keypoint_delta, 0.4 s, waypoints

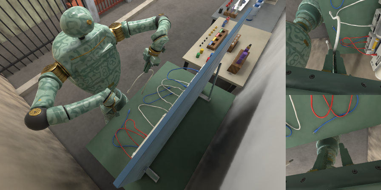R -240 793 363, -9 99 10, -67 1 -75, 30. L -18 635 555, -38 90 -21, 47 -1 -88, 5. Base. Camera 1859, -5 86 51, 100 6 0

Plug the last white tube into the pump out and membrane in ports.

R501500500499500500499500500 L501500500497500504502500496 B509490513
